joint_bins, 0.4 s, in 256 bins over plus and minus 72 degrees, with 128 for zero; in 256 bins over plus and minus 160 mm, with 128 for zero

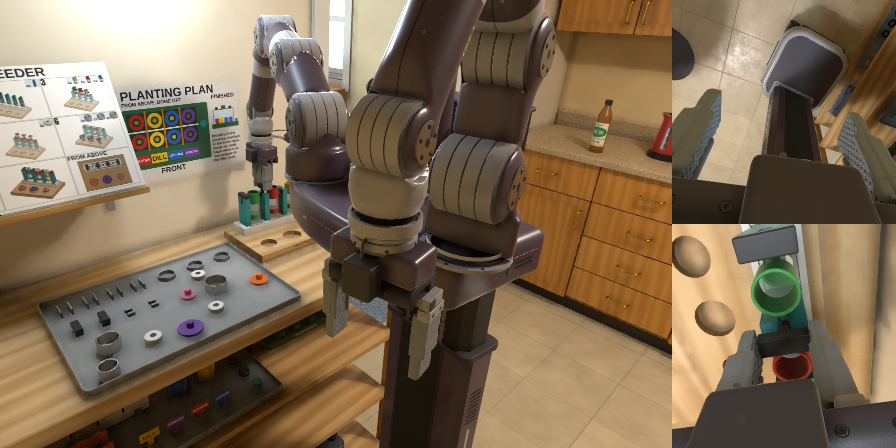R joints 104 55 9 81 0 35 -111, -50 -649 1046, 0 0 -100, 12 -99 0, 39. L joints 17 -13 29 128 0 36 0, 278 255 1214, 0 0 -100, 29 -96 0, 94. Torso joints 915. Base. Camera 551 548 1538, -54 -73 -42, -81 58 3

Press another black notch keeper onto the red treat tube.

128 131 129 126 128 126 128 0 128 128 128 128 128 128 128 255 128 128 128 128
